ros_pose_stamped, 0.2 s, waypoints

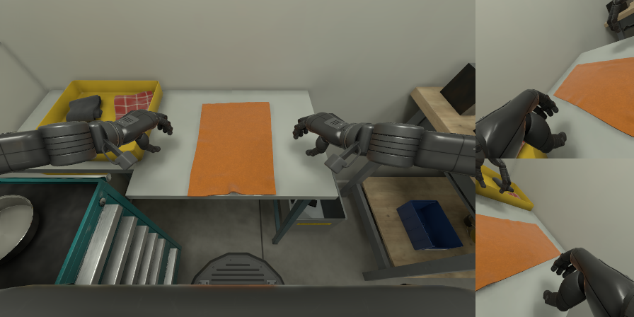R 416 -181 92, 24 14 -96, 84 47 28, 40, tips 15 20 124, 21 74 126, 4 74 125, -13 75 122, -28 77 109. L 428 211 92, 27 -14 -95, -84 45 -31, 41, tips 16 -19 125, 21 -74 126, 4 -75 125, -13 -75 121, -28 -77 109. Base. Head 0 55. Camera 71 0 528, 56 0 -83, 0 -100 0
right_pose: {position: {x: 0.4156, y: -0.1810, z: 0.0921}, orientation: {x: 0.499, y: 0.855, z: 0.121, w: 0.071}}
right_gripper: {position: 0.0397}
right_thumb: {thumb_x: 0.0155, thumb_y: 0.0196, thumb_z: 0.1245}
right_index: {index_x: 0.0208, index_y: 0.0742, index_z: 0.1255}
right_middle: {middle_x: 0.0038, middle_y: 0.0744, middle_z: 0.1255}
right_ring: {ring_x: -0.0128, ring_y: 0.0745, ring_z: 0.1221}
right_little: {little_x: -0.0276, little_y: 0.0766, little_z: 0.1091}
left_pose: {position: {x: 0.4282, y: 0.2109, z: 0.0924}, orientation: {x: -0.506, y: 0.848, z: -0.134, w: 0.081}}
left_gripper: {position: 0.0406}
left_thumb: {thumb_x: 0.0155, thumb_y: -0.0189, thumb_z: 0.1245}
left_index: {index_x: 0.0208, index_y: -0.0743, index_z: 0.1255}
left_middle: {middle_x: 0.0043, middle_y: -0.0747, middle_z: 0.1249}
left_ring: {ring_x: -0.0129, ring_y: -0.0747, ring_z: 0.1214}
left_little: {little_x: -0.0280, little_y: -0.0771, little_z: 0.1090}
base: {forward: 0.0000, left: 0.0000, turn_left: 0.000}
head: {pan: 0.001, tilt: 0.960}

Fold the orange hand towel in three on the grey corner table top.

right_pose: {position: {x: 0.4186, y: -0.1821, z: 0.0906}, orientation: {x: 0.494, y: 0.859, z: 0.119, w: 0.069}}
right_gripper: {position: 0.0400}
right_thumb: {thumb_x: 0.0153, thumb_y: 0.0196, thumb_z: 0.1245}
right_index: {index_x: 0.0209, index_y: 0.0741, index_z: 0.1255}
right_middle: {middle_x: 0.0036, middle_y: 0.0746, middle_z: 0.1255}
right_ring: {ring_x: -0.0135, ring_y: 0.0743, ring_z: 0.1217}
right_little: {little_x: -0.0273, little_y: 0.0765, little_z: 0.1097}
left_pose: {position: {x: 0.4311, y: 0.2098, z: 0.0912}, orientation: {x: -0.503, y: 0.850, z: -0.134, w: 0.079}}
left_gripper: {position: 0.0409}
left_thumb: {thumb_x: 0.0153, thumb_y: -0.0181, thumb_z: 0.1245}
left_little: {little_x: -0.0280, little_y: -0.0773, little_z: 0.1090}
base: {forward: -0.0140, left: 0.0039, turn_left: -0.002}
